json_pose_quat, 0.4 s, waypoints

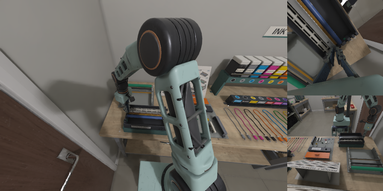R 409 295 1005, 0 -1 -100, -91 41 0, 8. Base. Camera 1 141 1561, 71 6 -70, 8 -100 0
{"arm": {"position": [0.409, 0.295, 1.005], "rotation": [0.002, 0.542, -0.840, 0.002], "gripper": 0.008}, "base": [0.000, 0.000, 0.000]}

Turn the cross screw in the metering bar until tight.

{"arm": {"position": [0.410, 0.295, 1.004], "rotation": [-0.003, 0.082, -0.997, 0.003], "gripper": 0.009}}
